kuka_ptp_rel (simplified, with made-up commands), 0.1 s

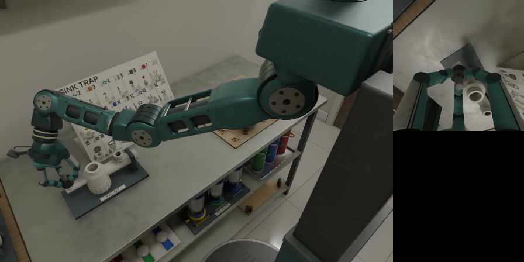R joints -38 56 48 39 -95 107, 490 411 131, 1 0 -100, 48 -88 1, 27, tips 0 -21 152, 19 11 153, -19 11 152. Torso joints 655. Base. Camera -164 406 783, 58 -45 -68, -62 -78 -2

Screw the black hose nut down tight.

PTP_REL {A1 -0.79, A2 -3.06, A3 6.43, A4 -4.91, A5 3.79, A6 11.76}
